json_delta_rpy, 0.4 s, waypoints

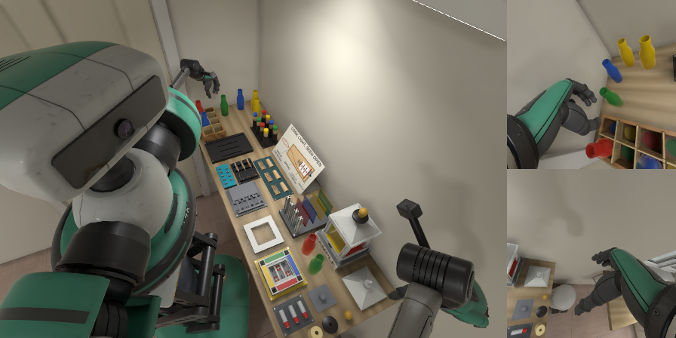R 577 -132 384, 0 0 -100, 100 0 0, 96, tips 15 -12 123, 21 106 124, 4 106 125, -13 107 122, -28 104 102. L 20 821 151, -1 1 -100, -44 -90 0, 32, tips 15 -23 124, 24 -70 125, 6 -70 125, -10 -40 66, -22 -40 59. Base. Camera 254 -248 894, -1 62 -78, 100 3 1

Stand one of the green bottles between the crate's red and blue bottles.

{"right": {"position": {"x": 0.2, "y": -0.1, "z": -0.1}, "rotation": {"roll": -0.1, "pitch": 0.1, "yaw": 0.0}}, "left": {"position": {"x": 47.8, "y": 24.3, "z": -4.8}, "rotation": {"roll": -0.6, "pitch": -0.6, "yaw": 6.1}, "grip": 0.34, "thumb": {"thumb_x": 0.0, "thumb_y": -0.1, "thumb_z": 0.0}, "index": {"index_x": -0.1, "index_y": 0.6, "index_z": 0.0}, "middle": {"middle_x": 0.0, "middle_y": -0.1, "middle_z": 0.0}, "ring": {"ring_x": -0.1, "ring_y": 0.0, "ring_z": -0.1}, "little": {"little_x": 1.0, "little_y": 1.0, "little_z": 1.1}}, "base": {"forward": 0.0, "left": -0.1, "turn_left": 0.0}}
